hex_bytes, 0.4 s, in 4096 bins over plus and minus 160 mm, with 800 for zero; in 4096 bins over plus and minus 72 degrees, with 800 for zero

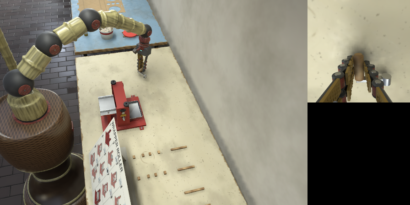R -34 1138 1345, -6 99 -8, 76 -1 -65, 21. Base. Camera 1176, 3 74 67, 100 -4 0

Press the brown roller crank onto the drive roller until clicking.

5829F25587D791296EE88800800800
